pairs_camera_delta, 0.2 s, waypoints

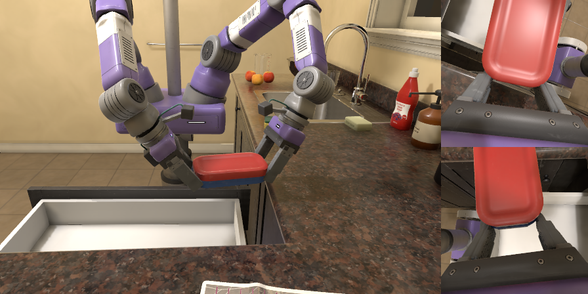R -65 64 689, 56 69 46, 24 40 -89, 72. L 102 52 725, -48 84 25, -24 -40 88, 72. Camera 1304, 2 -91 -41

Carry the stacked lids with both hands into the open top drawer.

R: position x=-35 y=+6 z=-9 rotation rx=+0.4 ry=+3.8 rz=+0.7 grip=-2 | L: position x=-56 y=+12 z=-20 rotation rx=-0.2 ry=+3.0 rz=+3.1 grip=-2
